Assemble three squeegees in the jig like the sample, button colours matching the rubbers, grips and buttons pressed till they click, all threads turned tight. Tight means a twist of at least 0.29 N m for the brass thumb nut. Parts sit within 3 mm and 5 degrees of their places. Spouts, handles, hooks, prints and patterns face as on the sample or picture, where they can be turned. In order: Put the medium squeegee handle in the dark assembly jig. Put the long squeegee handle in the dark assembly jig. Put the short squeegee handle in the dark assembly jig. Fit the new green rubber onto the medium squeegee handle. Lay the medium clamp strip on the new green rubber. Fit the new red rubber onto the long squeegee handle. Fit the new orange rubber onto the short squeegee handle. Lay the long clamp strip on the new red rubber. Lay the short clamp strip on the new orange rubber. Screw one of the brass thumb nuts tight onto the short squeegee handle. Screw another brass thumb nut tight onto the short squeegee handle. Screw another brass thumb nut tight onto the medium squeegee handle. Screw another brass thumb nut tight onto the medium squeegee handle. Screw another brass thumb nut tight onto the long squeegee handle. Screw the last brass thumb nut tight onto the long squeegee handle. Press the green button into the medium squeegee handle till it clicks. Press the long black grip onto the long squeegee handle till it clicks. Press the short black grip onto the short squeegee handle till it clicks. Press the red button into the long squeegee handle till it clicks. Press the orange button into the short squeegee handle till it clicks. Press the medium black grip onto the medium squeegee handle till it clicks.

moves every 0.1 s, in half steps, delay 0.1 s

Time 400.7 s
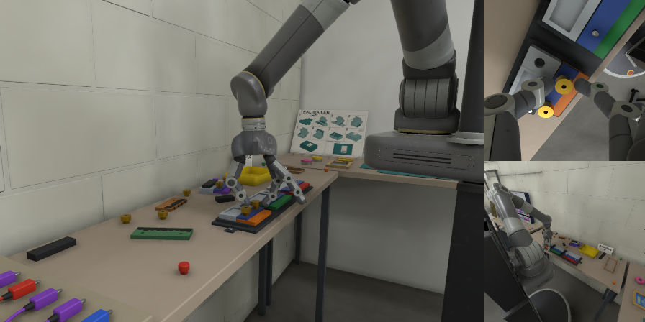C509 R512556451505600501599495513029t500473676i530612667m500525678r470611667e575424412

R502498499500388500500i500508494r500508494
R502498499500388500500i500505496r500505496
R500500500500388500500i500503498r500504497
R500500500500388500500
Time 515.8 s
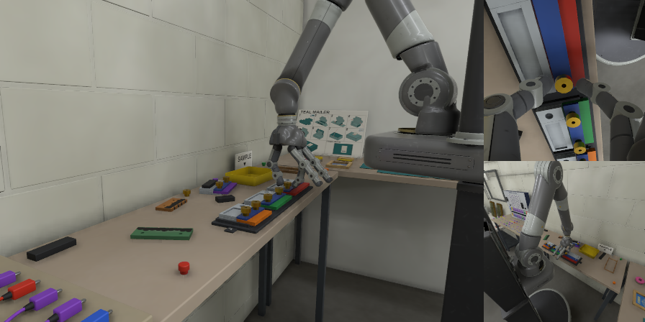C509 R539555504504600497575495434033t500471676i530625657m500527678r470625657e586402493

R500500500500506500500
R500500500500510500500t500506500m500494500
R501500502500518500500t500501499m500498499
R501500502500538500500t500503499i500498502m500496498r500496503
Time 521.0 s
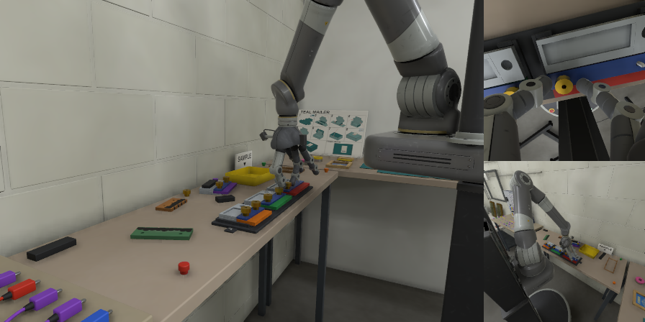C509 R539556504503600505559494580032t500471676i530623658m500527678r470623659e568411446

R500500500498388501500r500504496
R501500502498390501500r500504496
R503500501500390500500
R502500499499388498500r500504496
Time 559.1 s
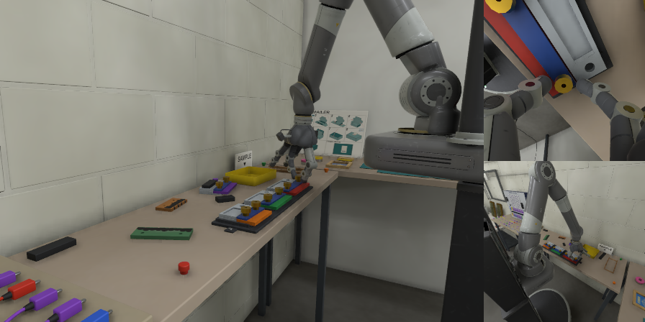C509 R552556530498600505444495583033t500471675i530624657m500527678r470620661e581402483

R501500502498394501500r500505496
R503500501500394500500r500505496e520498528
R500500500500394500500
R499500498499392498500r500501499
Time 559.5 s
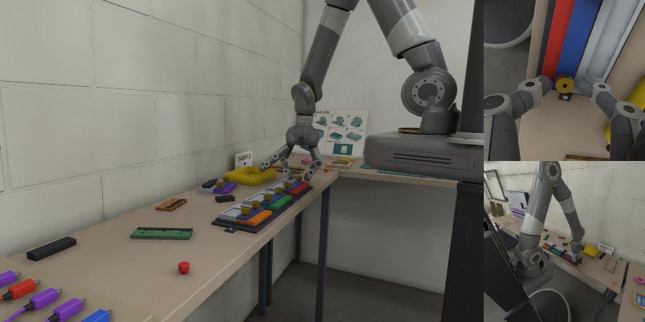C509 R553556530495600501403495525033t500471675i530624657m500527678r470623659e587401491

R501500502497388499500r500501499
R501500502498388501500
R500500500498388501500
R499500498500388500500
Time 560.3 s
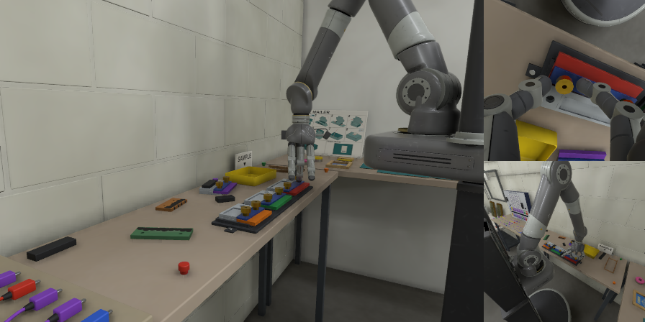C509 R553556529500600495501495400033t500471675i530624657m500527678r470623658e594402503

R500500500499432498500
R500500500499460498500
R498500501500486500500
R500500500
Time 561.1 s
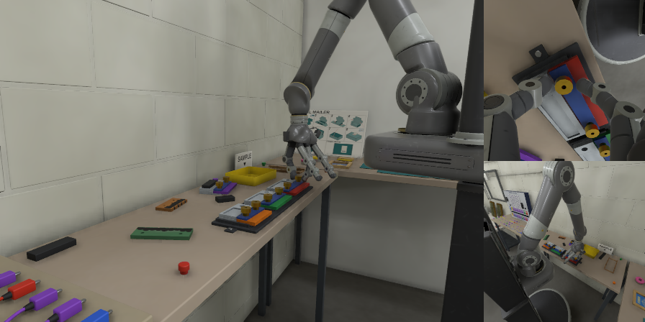C509 R552556529503600496554495416033t500471675i530624657m500526678r470623658e596403506

R500500500500508500500t500504500m500495500
R500500500500514500500t500505500m500496500
R500500500500532500500t500501500m500499500
R500500500500552500500t500503499i500497503m500496498r500499500
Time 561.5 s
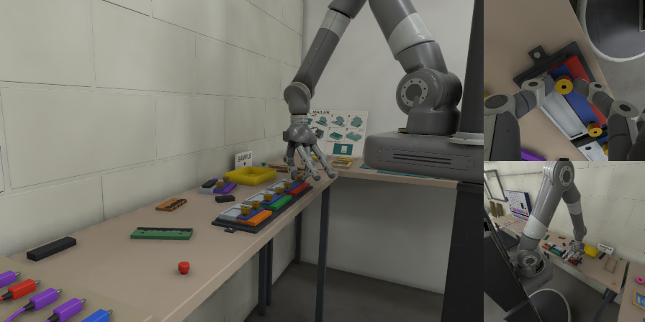C509 R552556529503600496550495413024t500474676i530624657m500521678r470623658e596403505

R500500500500576500500i500493506r500497502
R500500500500598500500t500503499i500493506m500495499r500496503
R500500500501608502500i500493505r500499501
R500498500500612500500i500494504e484494472
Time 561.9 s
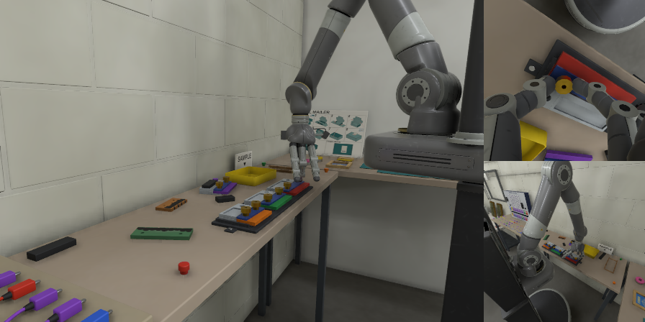C509 R552556529500600495493495400020t500476676i530619662m500520678r470616664e594402503

R500498500500612500500i500494504r500502498
R500500500502612499500i500496503
R502500499502612499500
R500500500500612500500r500497502
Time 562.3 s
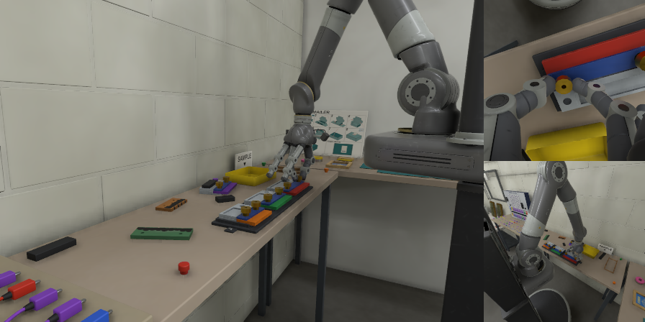C509 R552556529496600497420495440020t500476676i530612666m500520678r470616664e591401497

R500500500500610500500i500499501r500495503
R502500499500608500500
R502500499502606499500
R501500502502606499500r500499501
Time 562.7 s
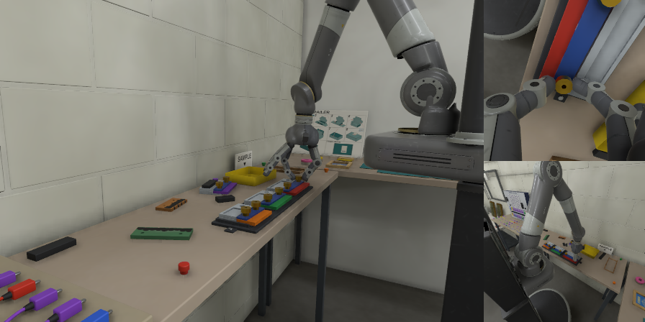C509 R552556529495600501402495521020t500476676i530611668m500520678r470612667e587401491

R500500500500608500500e468506461
R500500500500610500500
R500500500502612499500
R502500499502612499500
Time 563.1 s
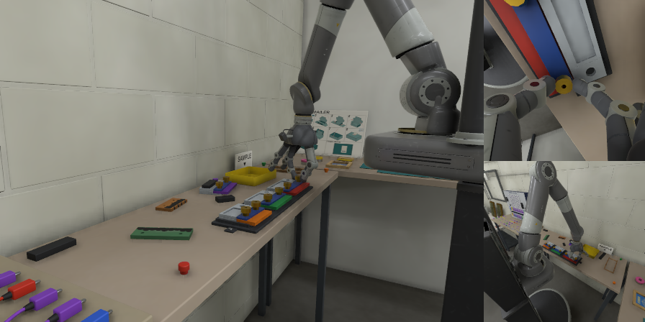C509 R552556529498600504451495587020t500476676i530611668m500520678r470611667e580402483

R502500499502612499500
R502500499500612500500
R500500500500612500500
R500500500502612499500e452530452
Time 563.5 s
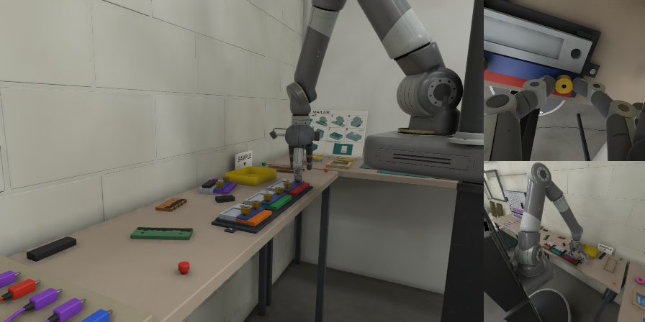C509 R552556529502600505534495594020t500476676i530611668m500520678r470611668e572406474

R500500500502612499500
R500500500502610499500
R501500502500610500500
R500500500501612502500
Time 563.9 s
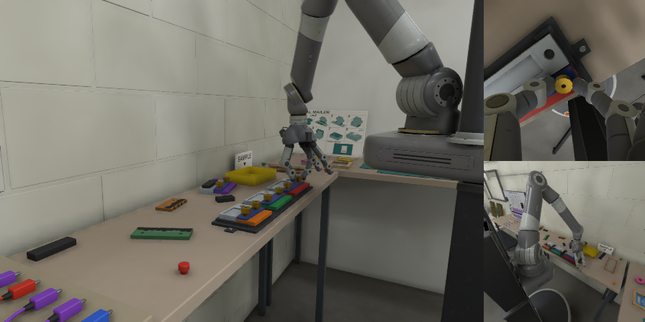C509 R552556529506600502594494534021t500476676i530611668m500520678r470611668e561413464

R501500502503612501500
R501500502500612500500
R500500500500612500500
R500500500500612500500
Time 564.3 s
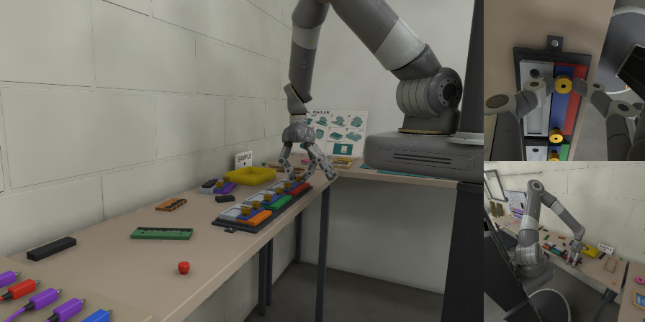C509 R552556529505600498587495451021t500476676i530611668m500520678r470611668e552423456

R499500498500598500500
R501500502500574500500
R503500501500546500500
R500500500500518500500
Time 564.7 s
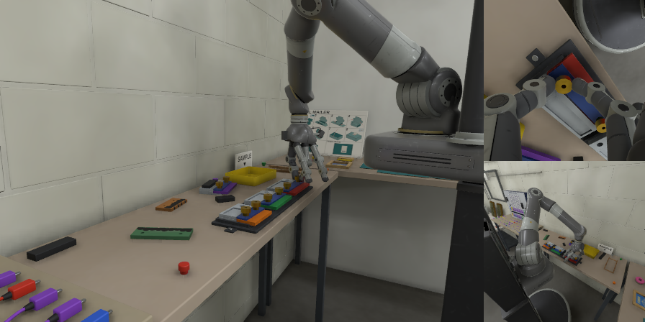C509 R552556529503600495537495407020t500476676i530611668m500520678r470611668e544433450

hold
hold
R500500500500494500500
R500500500500488500500t500501500m500499500
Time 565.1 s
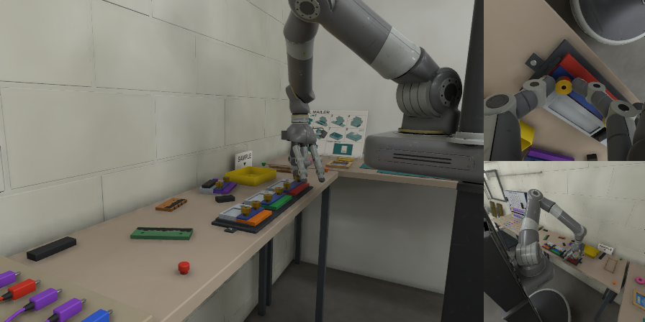C509 R553556529502600495523495403020t500476676i530611668m500520678r470611668e544434449

R500500500500472500500t500499500m500501500
R499500498500450500500t500498500m500502500
R499502498500426500500t500496500m500504500
R500500500500406500500t500495500m500505500
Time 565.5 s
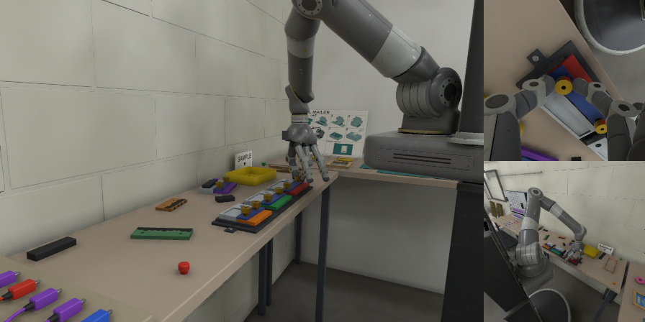C509 R553556529503600496544495410023t500475676i530611668m500521679r470611668e546431451

R501500502499398498500t500497500i500502498m500505500r500502498
R500500500499398498500t500499500i500508494r500508494
R500500500500398500500i500511492r500510492
R502498499498400501500i500510492r500509493
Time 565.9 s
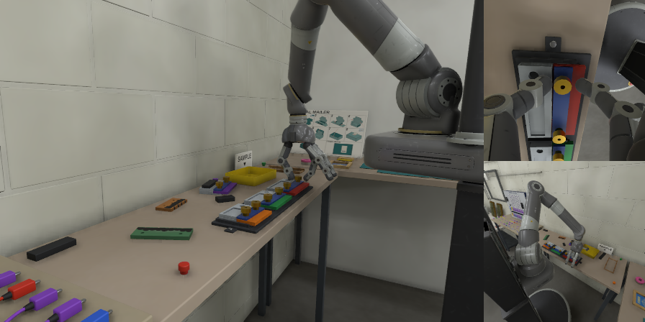C509 R552556529506600498593494465032t500471676i530613666m500526679r470613666e553421457

R500498500498400501500i500506495r500507495
R500500500500402500500
R500500500500420500500i500505496r500502498
R500498500500440500500
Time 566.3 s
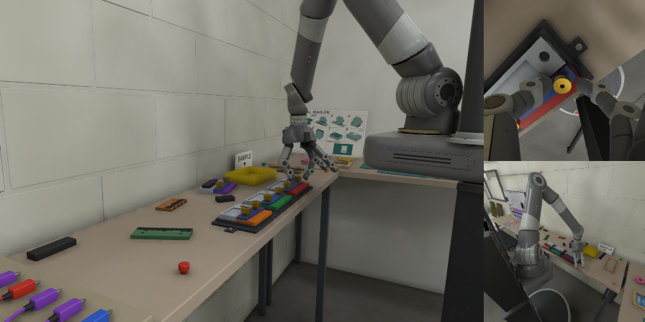C509 R552556530505600502591494541032t500471676i530621661m500527679r470624658e562412464

R500500500500460500500i500503497
R501500497500478500500r500501499
R500500500500492500500
R500500500
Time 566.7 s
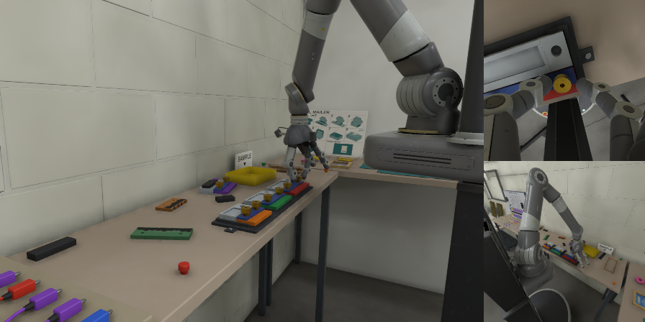C509 R552556530504600504573494568032t500471676i530624657m500527679r470624657e566409468

hold
hold
R499500498500498500500
R497500499
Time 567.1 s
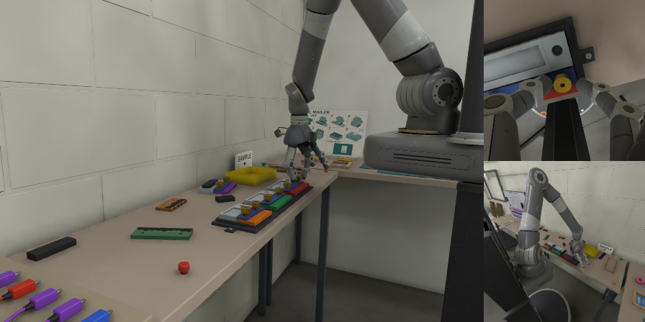C509 R552556529504600504572494570032t500471676i530625657m500527679r470625657e566409468

R497500499
hold
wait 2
Rt500509500m500490500
Rt500503499i500499501m500494498r500500501
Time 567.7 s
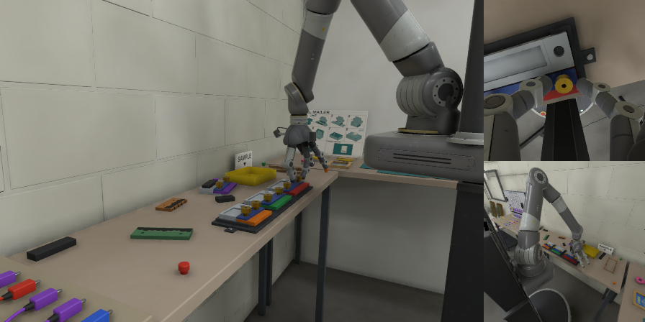C509 R552556529504600504571494570032t500471676i530625657m500526679r470625657e566409468

Rt500512496i500495504m500481493r500496504
Rt500501500i500500501m500494500r500500501
Rt500509497i500498502m500486495r500498502
Rt500520493i500494505m500471487r500496503
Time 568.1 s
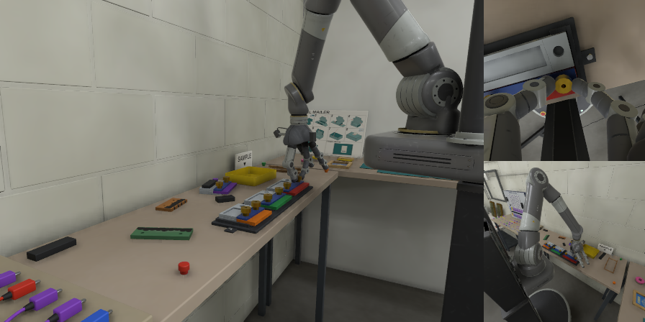C509 R552556529504600504571494570020t500476675i530622659m500519678r470624658e566409468

Rt500529487m500460477r500492507
Ri500492506r500491507
Rt500528487i500492506m500459477r500493505
Ri500492505r500494504
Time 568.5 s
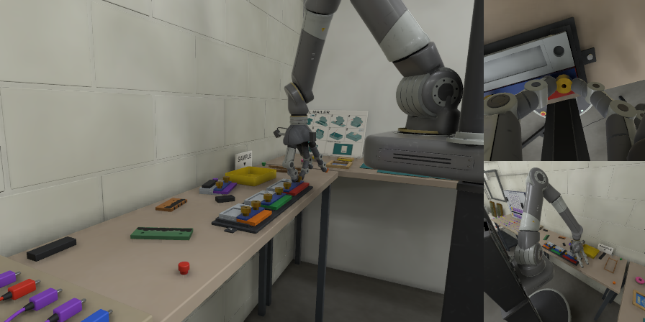C509 R552556529504600504571494570016t500478675i530615665m500518677r470614666e566409468

Ri500492505r500494504
Ri500492505r500494504
Ri500492505r500494503
R500498500500504500500i500492505
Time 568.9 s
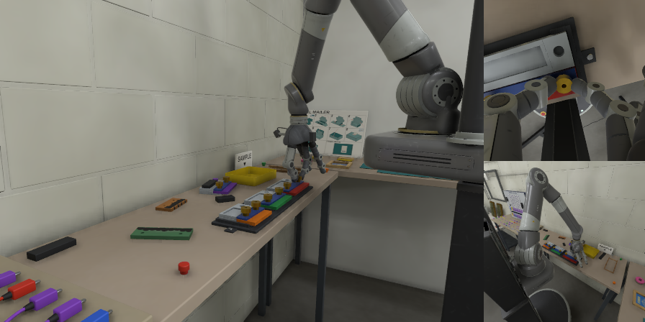C509 R552556529504600504571494570016t500478675i530606670m500518677r470607671e566409468

R500500500500510500500i500494503r500497502
R500500500500522500500r500495503
R500498500500536500500
R500500500500548500500i500497501r500499500
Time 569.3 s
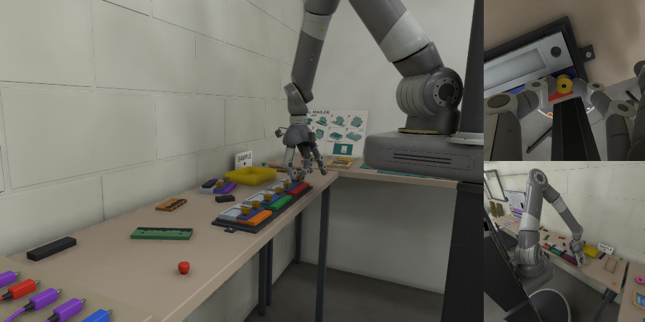C509 R552556529505600503580494560016t500479675i530598675m500518677r470601674e565410467

R500500500500562500500i500497501r500499500
R500498500500562500500
R500500500500546500500r500497501
R498500501501530502500
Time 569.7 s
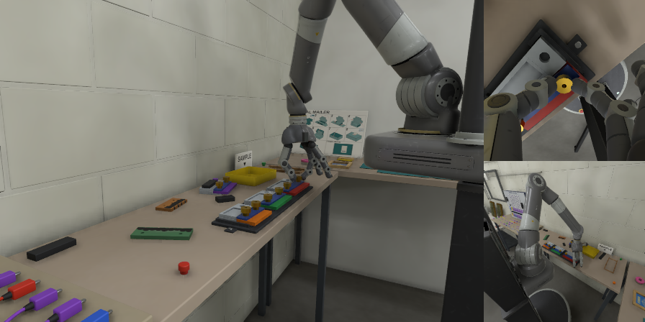C509 R552556529506600501597494522016t500479675i530595676m500518677r470599675e560414462

R498498501501520502500r500497501
R500498500500514500500
hold
hold
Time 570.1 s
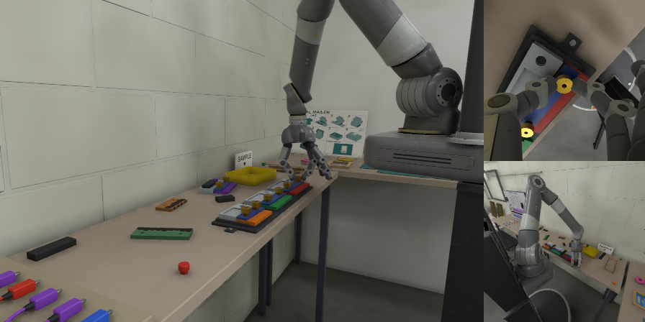C509 R552556529506600501599494508016t500479675i530595676m500518677r470595676e558416461

R498500501500508500500
R498500501500518500500e489512488
R500498500500532500500
R500498500500546500500
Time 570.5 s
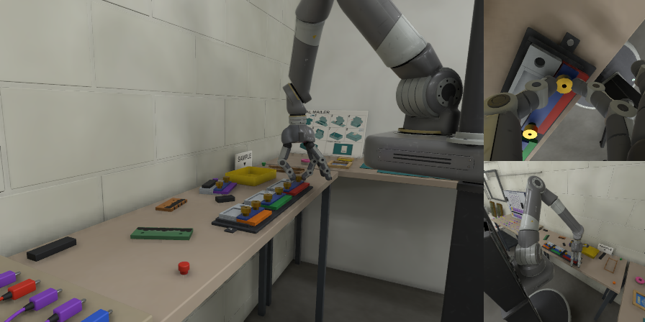C509 R552556529506600500600494500016t500479675i530595676m500518677r470595676e557417460

R500500500500572500500
R500500500501592502500
R500500500501576502500
R500500500500548500500
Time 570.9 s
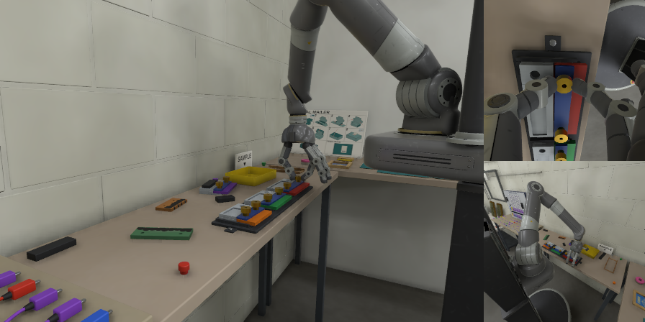C509 R552556529505600497585495448016t500479675i530595676m500518677r470595676e551423455

R500500500500528500500
R500498500500518500500
R500498500500510500500
hold
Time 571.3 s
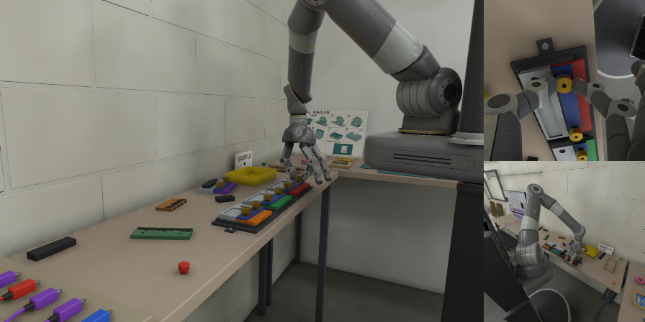C509 R552556529504600497574494433016t500479675i530595676m500518678r470595676e549427453

hold
Rt500514495m500477491
Rt500501500m500499500
Rt500499500m500501500
Rt500497500m500502500
Rt500497499m500502499
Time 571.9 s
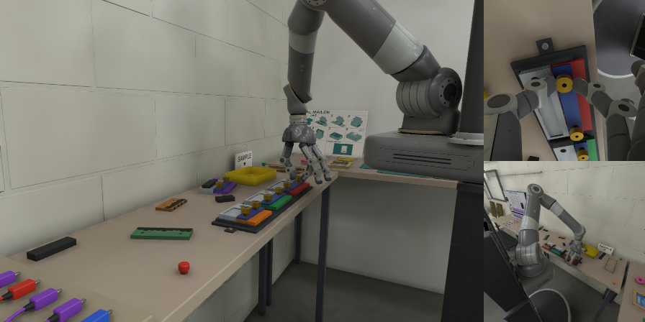C509 R552556529504600497574495433019t500478676i530595676m500520678r470595676e549427453

Rt500495499i500509496m500505499r500508496
Rt500495500i500519490m500506499r500519490
Rt500497501i500520489m500504500r500520488
Ri500518487r500516489
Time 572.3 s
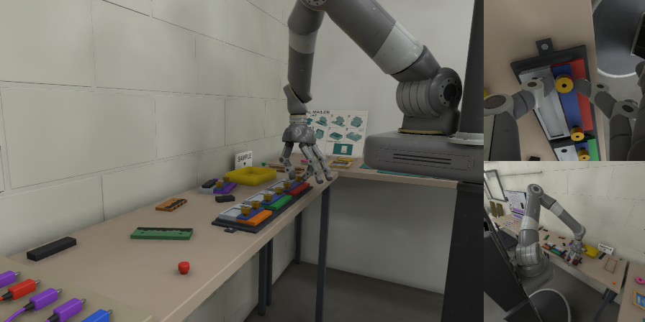C509 R552556529504600497573495432027t500474675i530600674m500524678r470599674e549427453

Ri500511491r500506495
Ri500509492r500506495
Ri500507494
Ri500503497
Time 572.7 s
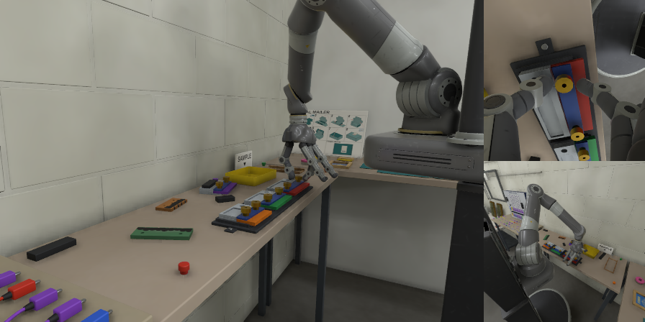C509 R552556529504600497573495432032t500471676i530620662m500527678r470615665e549427453

R500494500t500502500i500504496m500498500r500509492
R500482500t500507498i500502498m500490497r500507494
R499472503t500503499i500505495m500497499r500508493
R499472505500502500500t500499500i500503497m500501501
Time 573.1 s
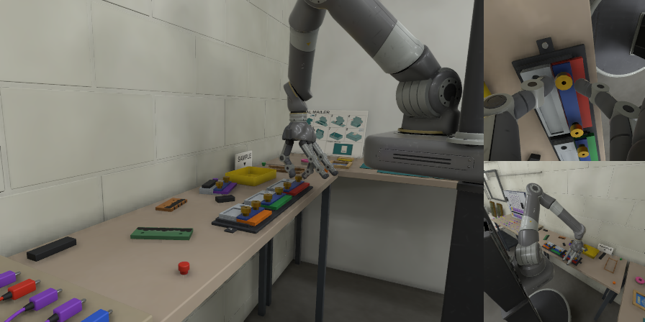C509 R552553529504600497573495432024t500475675i530619662m500522676r470619662e550426452

R496480521500504500500
R491488544499508503500i500506494r500505496
R485494573499512505500r500505496
R481498599498516508500m500501500r500503497
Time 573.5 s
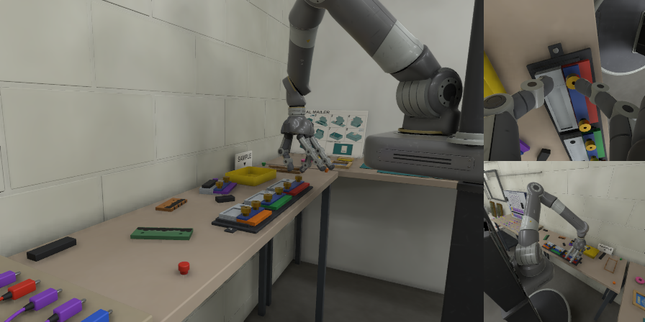C509 R551549534503600496571495430028t500473675i530617663m500525678r470622660e550425455

R476500615499518510500
R476500622499520510500r500502498
R476500622499520510500
R474500623499520510500
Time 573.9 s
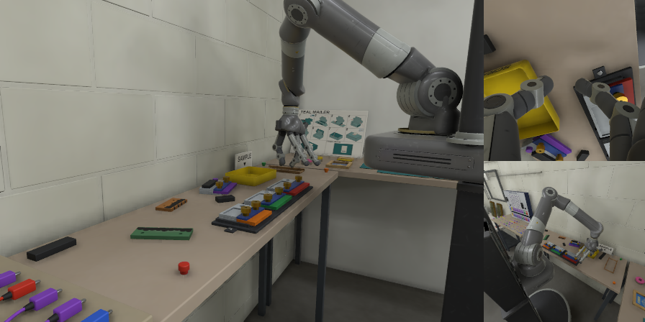C509 R545549561496600494559498419029t500473675i530619662m500525678r470622659e544431476

R474500623499520510500
R474500623499520510500
R474500623500520512500
R474498623498520513500
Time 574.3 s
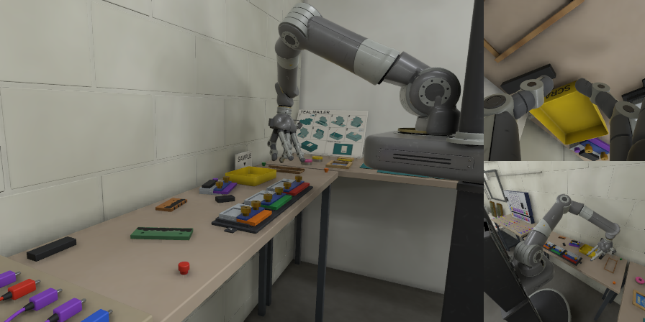C509 R540549585490599493548499412029t500473675i530619662m500525678r470623658e544441499

R474500623497520511500
R475500621497520511500
R475502609497518511500
R480502594498516508500
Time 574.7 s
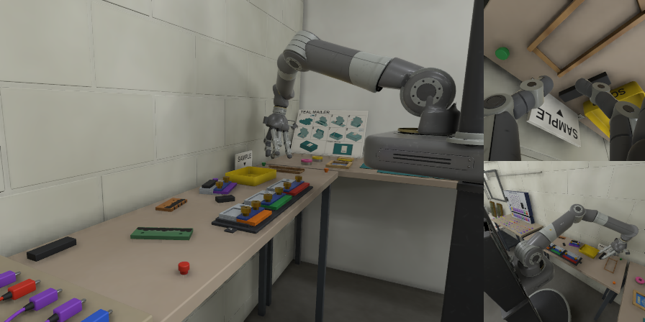C509 R534549615481598492533498405029t500473675i530619662m500525678r470623658e551454523

R482504584500514507500
R481510575500512507500
R484522565500510507500
R489530545501506506500
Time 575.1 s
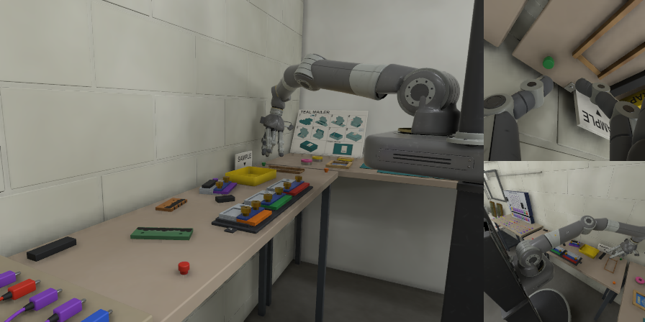C509 R530551633477597491523497403029t500473675i530619662m500525678r470623658e563469541

R493532520500504504500
R495522503
R497510499
hold
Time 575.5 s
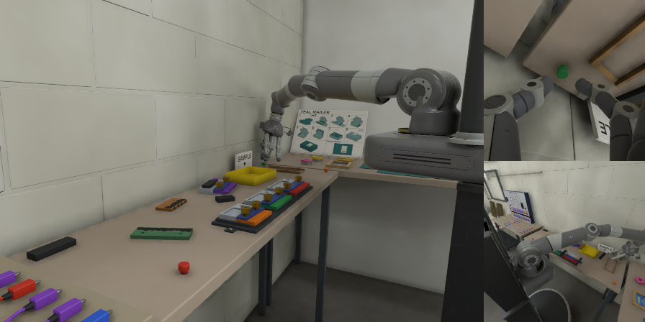C509 R529556637474596491521496402029t500473675i530619662m500525678r470623658e570478548

hold
hold
R498512501
R498522501
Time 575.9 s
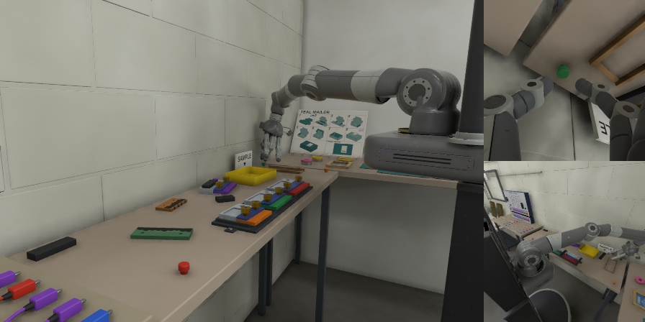C509 R529557637474596492521497402029t500473675i530619662m500525678r470623658e569477548

R498528501
R498524501
R500514500
hold
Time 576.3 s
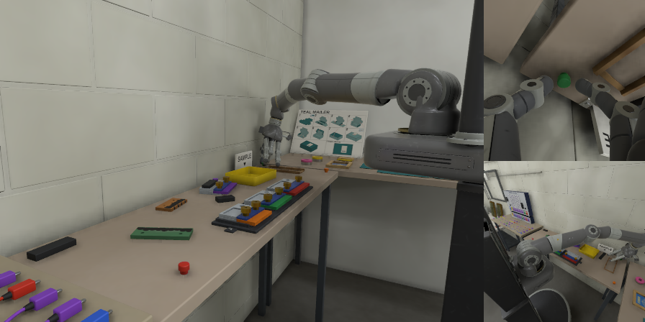C509 R529562638474596492521497402029t500473675i530619662m500525678r470623658e570481549

hold
R500500500
hold
Rt500508500m500495500r500502498
Rt500509500
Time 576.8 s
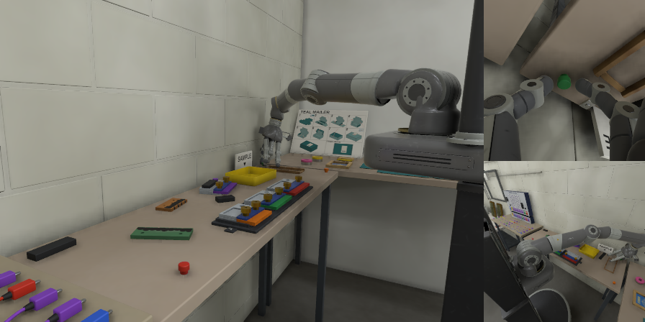C509 R529562638474596492521497402029t500473675i530619662m500525678r470623658e570481549

Rt500504500m500495500
Rt500504500m500495500r500502498
Rm500495500
Rt500502500i500505495m500497499r500502498
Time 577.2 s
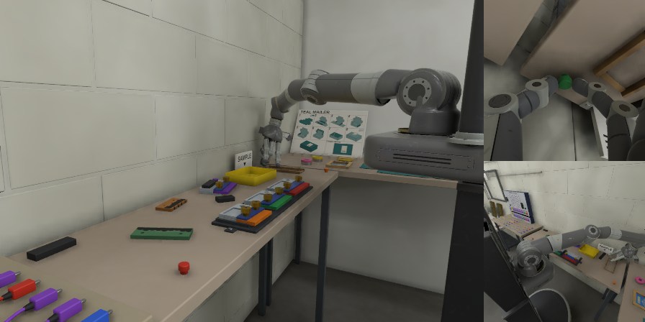C509 R529562638474596492521497402017t500479676i530619662m500520678r470622659e570481549

Rt500502499i500502498m500497498r500499500
Rt500504499i500501499m500495498r500498502
Ri500499500r500498502
Rm500496499r500499500
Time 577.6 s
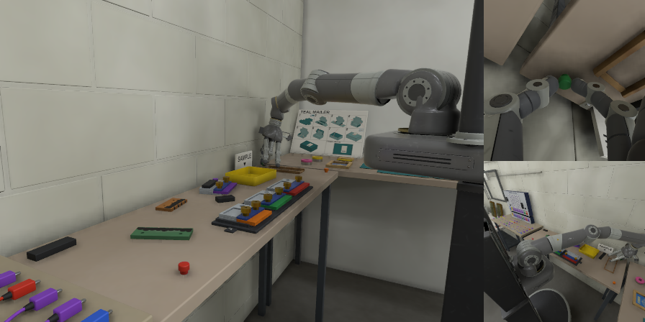C509 R529562638474596492521497402015t500480676i530617664m500518678r470618663e570481549

R500492500r500499501
R500480500i500504497r500499501
R499462491502496499500i500504497m500495499r500496503
R499446478502492499500r500499501
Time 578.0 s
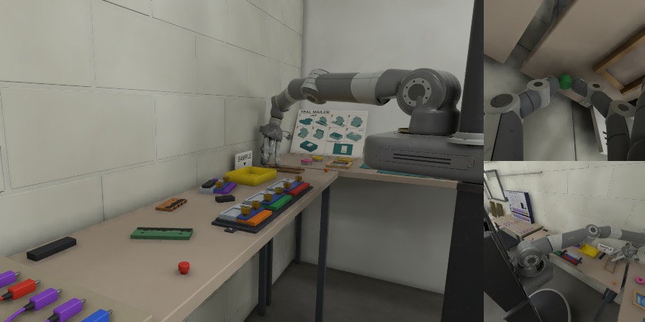C509 R529561638474596492521497402015t500481676i530612667m500519678r470618663e570480548

R495444455502486499500e452440452
R496460429502476496500r500500499
R494478409503470494500r500500499
R494490393503464494500r500499500
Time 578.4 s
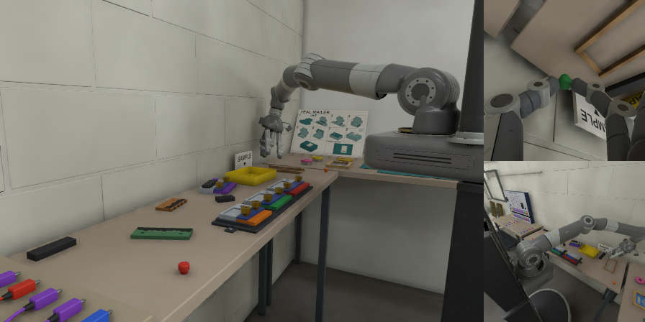C509 R528550628476597491532499405014t500481676i530614666m500519678r470616665e560467538

R495498383503460494500r500496503
R496500376503458494500
R494500372500458493500
R494500372499458494500
